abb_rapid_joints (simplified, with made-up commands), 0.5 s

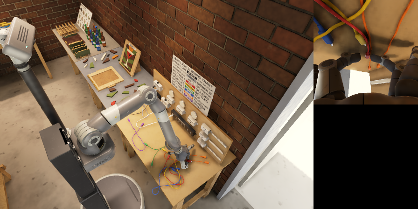R joints -6 75 -31 101 -31 -24 6, 615 -257 857, 37 -28 -89, 74 67 10, 24, tips 0 -25 158, 30 124 157, 0 23 160, -30 125 157. Torso joints 987. Base. Camera 19 -713 2280, 38 56 -74, 83 -56 0
MoveAbsJ [-5.6,75.5,-31.0,100.9,-31.1,-24.3,6.3], v10, fine, tool0;
g_MoveTo 24.4;
Set_thumb [0.0,-25.0,157.8];
Set_index [30.3,124.4,157.1];
Set_middle [0.0,22.7,160.0];
Set_ring [-30.3,124.9,156.6];
Set_torso [987.3];
Set_base [0.0,0.0,0.0];

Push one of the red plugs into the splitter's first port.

MoveAbsJ [-5.5,76.1,-31.3,100.8,-30.4,-25.2,6.1], v20, fine, tool0;
g_MoveTo 24.9;
Set_thumb [0.0,-24.9,157.9];
Set_middle [0.0,22.7,159.9];
Set_ring [-30.3,125.7,156.6];
Set_base [0.1,0.0,0.0];
